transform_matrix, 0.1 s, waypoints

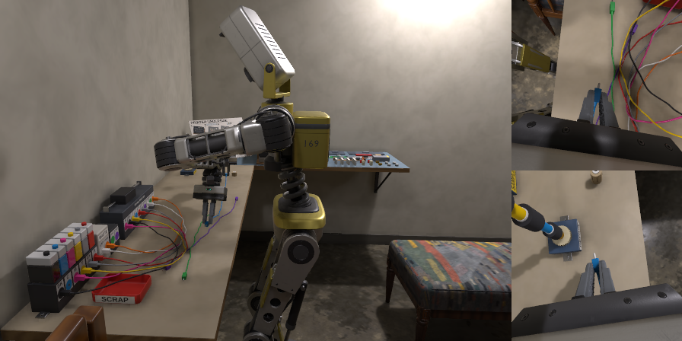R 294 -611 82, 5 -42 -91, -99 -11 0, 11. L 274 18 82, 5 42 -91, 99 -11 0, 11. Base. Camera 44 1190 579, 5 -96 -26, -100 -6 1
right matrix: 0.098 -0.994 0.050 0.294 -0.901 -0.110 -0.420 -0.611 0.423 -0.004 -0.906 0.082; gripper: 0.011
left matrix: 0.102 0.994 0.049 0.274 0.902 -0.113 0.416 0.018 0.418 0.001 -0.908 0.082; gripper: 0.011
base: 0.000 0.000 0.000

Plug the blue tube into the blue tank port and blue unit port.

right matrix: 0.158 -0.984 0.077 0.299 -0.892 -0.176 -0.416 -0.595 0.423 -0.003 -0.906 0.104; gripper: 0.000
left matrix: 0.169 0.983 0.078 0.280 0.892 -0.186 0.413 0.029 0.420 0.000 -0.907 0.104; gripper: 0.000
base: 0.001 0.000 0.000
